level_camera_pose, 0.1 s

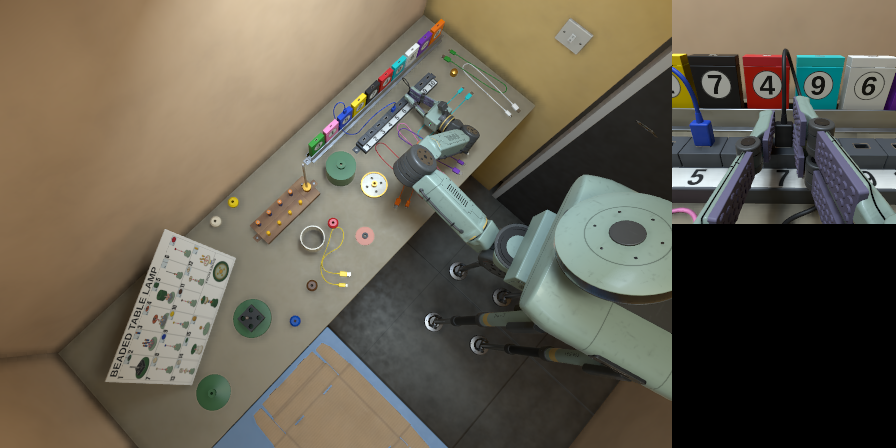R 287 1374 790, -72 8 69, 69 0 72, 16. Base. Camera 1440, 1 97 23, 100 -1 0
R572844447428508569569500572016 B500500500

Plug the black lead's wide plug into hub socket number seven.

R572843447428508569569500572027
